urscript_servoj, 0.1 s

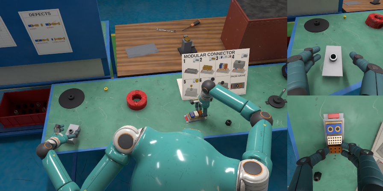R joints 84 24 -70 79 77 -87 34, 473 19 53, 1 1 -100, 80 60 2, 27, tips 0 -22 145, 12 22 146, -12 22 146. L joints -48 18 69 106 -76 64 -148, 43 647 89, 81 16 -57, 19 -98 1, 75, tips 0 47 146, 12 -46 147, -12 -46 147. Torso joints 482. Base. Camera -396 -25 1221, 57 27 -78, 41 -91 -2
servoj([1.4596, 0.4210, -1.2303, 1.3844, 1.3514, -1.5193, 0.5947]) # right
rq_move(200) # right
set_thumb([0.000, -0.022, 0.145]) # right
set_index([0.012, 0.022, 0.146]) # right
set_middle([-0.012, 0.022, 0.146]) # right
servoj([-0.8300, 0.3112, 1.2021, 1.8568, -1.3264, 1.1151, -2.5779]) # left
rq_move(103) # left
set_thumb([0.000, 0.047, 0.146]) # left
set_index([0.012, -0.046, 0.147]) # left
set_middle([-0.012, -0.046, 0.147]) # left
set_torso([0.482])
set_base([0.000, 0.000, 0.0000])

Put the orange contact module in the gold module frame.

servoj([1.4471, 0.4122, -1.2385, 1.3703, 1.3389, -1.5057, 0.5886]) # right
rq_move(229) # right
set_thumb([0.000, 0.001, 0.135]) # right
set_index([0.012, 0.003, 0.139]) # right
set_middle([-0.012, 0.003, 0.139]) # right
servoj([-0.8291, 0.3130, 1.2009, 1.8573, -1.3281, 1.1136, -2.5754]) # left
rq_move(102) # left
set_thumb([0.000, 0.047, 0.145]) # left
set_base([0.000, 0.000, -0.0002])
